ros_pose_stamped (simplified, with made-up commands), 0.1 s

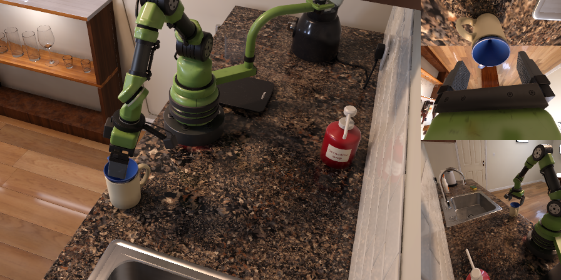R 185 -262 144, -6 -21 -98, 86 -50 6, 94. Camera 935 -418 884, -66 33 -68, 43 90 3
pose: {position: {x: 0.1849, y: -0.2618, z: 0.1441}, orientation: {x: 0.863, y: 0.493, z: -0.078, w: 0.078}}
gripper: {position: 0.0936}

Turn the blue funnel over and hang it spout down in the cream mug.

pose: {position: {x: 0.1774, y: -0.2534, z: 0.2079}, orientation: {x: 0.857, y: 0.494, z: -0.067, w: 0.134}}
